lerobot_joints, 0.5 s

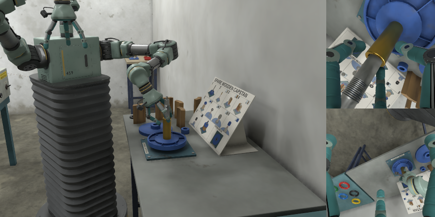R joints 129 35 -80 106 -104 142 115, 350 -157 486, 0 0 -100, 0 100 0, 142, tips 0 -82 147, 71 41 147, -71 41 147. L joints 94 28 -107 109 98 -111 159, 550 183 144, 40 33 -85, -66 -54 -52, 55, tips 0 35 146, 31 -18 147, -31 -18 147. Torso joints 385. Base. Camera 1492 -688 599, -70 64 -30, 67 74 0
{"right_j1.pos": 128.7, "right_j2.pos": 35.5, "right_j3.pos": -79.5, "right_j4.pos": 105.7, "right_j5.pos": -103.9, "right_j6.pos": 142.1, "right_j7.pos": 115.5, "right_grip.pos": 100, "right_thumb_x.pos": 0.0, "right_thumb_y.pos": -81.8, "right_thumb_z.pos": 146.7, "right_index_x.pos": 70.7, "right_index_y.pos": 40.8, "right_index_z.pos": 146.7, "right_middle_x.pos": -70.7, "right_middle_y.pos": 40.8, "right_middle_z.pos": 146.7, "left_j1.pos": 93.9, "left_j2.pos": 28.0, "left_j3.pos": -107.1, "left_j4.pos": 108.5, "left_j5.pos": 97.6, "left_j6.pos": -111.3, "left_j7.pos": 159.3, "left_grip.pos": 39, "left_thumb_x.pos": 0.0, "left_thumb_y.pos": 35.1, "left_thumb_z.pos": 146.3, "left_index_x.pos": 31.2, "left_index_y.pos": -18.0, "left_index_z.pos": 146.7, "left_middle_x.pos": -30.8, "left_middle_y.pos": -18.1, "left_middle_z.pos": 147.0, "t1.pos": 384.6, "forward.pos": 0.0, "left.pos": 0.0, "turn_left.pos": 0.0}

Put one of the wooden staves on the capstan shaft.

{"right_j1.pos": 128.8, "right_j2.pos": 35.5, "right_j3.pos": -79.5, "right_j4.pos": 105.7, "right_j5.pos": -103.8, "right_j6.pos": 142.1, "right_j7.pos": 115.5, "right_grip.pos": 100, "right_thumb_x.pos": 0.0, "right_thumb_y.pos": -81.8, "right_thumb_z.pos": 146.7, "right_index_x.pos": 70.7, "right_index_y.pos": 40.8, "right_index_z.pos": 146.8, "right_middle_x.pos": -70.7, "right_middle_y.pos": 40.8, "right_middle_z.pos": 146.8, "left_j1.pos": 99.6, "left_j2.pos": 26.0, "left_j3.pos": -108.3, "left_j4.pos": 112.9, "left_j5.pos": 104.1, "left_j6.pos": -113.9, "left_j7.pos": 165.0, "left_grip.pos": 25, "left_thumb_x.pos": 0.0, "left_thumb_y.pos": 30.2, "left_thumb_z.pos": 146.3, "left_index_x.pos": 24.5, "left_index_y.pos": -14.4, "left_index_z.pos": 145.5, "left_middle_x.pos": -23.6, "left_middle_y.pos": -13.5, "left_middle_z.pos": 145.9, "t1.pos": 384.7, "forward.pos": -0.2, "left.pos": 0.0, "turn_left.pos": 0.0}
